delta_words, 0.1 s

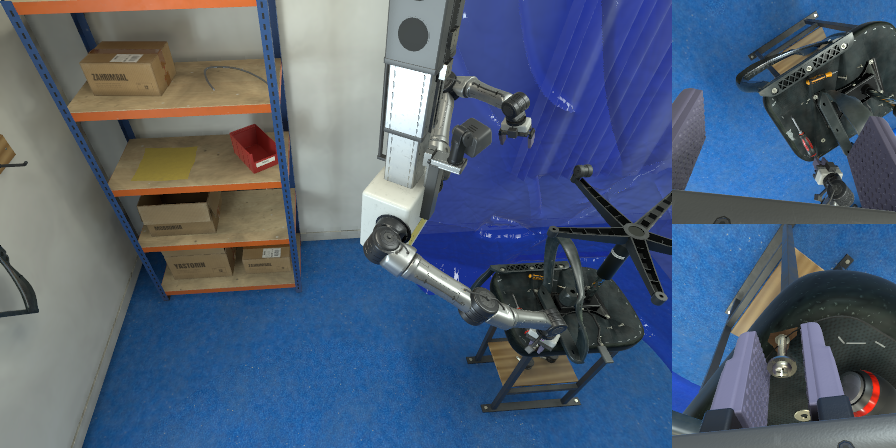R 756 1478 780, 0 100 0, -77 0 63, 24. L 702 945 1372, 33 94 6, 78 -24 -58, 94. Base. Camera 1585, -1 72 70, 100 1 0

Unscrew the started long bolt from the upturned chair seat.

R right 0 cw 21 close 11 L right 0 B500500500
